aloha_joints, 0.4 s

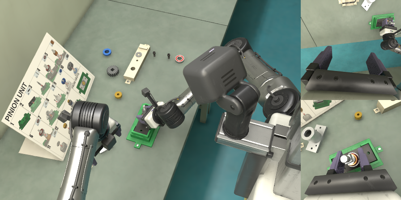R joints 48 56 -80 118 8 -74 -89, 510 -295 81, 72 -20 -67, -27 -96 0, 38. L joints 99 19 -78 97 98 -99 -117, 492 6 399, 4 -8 -100, -29 -96 6, 94. Torso joints 451. Base. Camera 156 364 1285, 25 -50 -83, -93 -35 -6
[1.721, 0.324, -1.362, 1.686, 1.718, -1.724, -2.039, 1.00, 0.838, 0.982, -1.394, 2.054, 0.147, -1.289, -1.555, 0.41, 0.451, 0.000, 0.000, 0.000]

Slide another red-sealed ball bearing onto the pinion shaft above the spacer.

[1.721, 0.324, -1.362, 1.686, 1.717, -1.724, -2.040, 1.00, 0.925, 1.028, -1.341, 2.163, 0.274, -1.377, -1.620, 0.41, 0.451, 0.000, 0.000, 0.000]
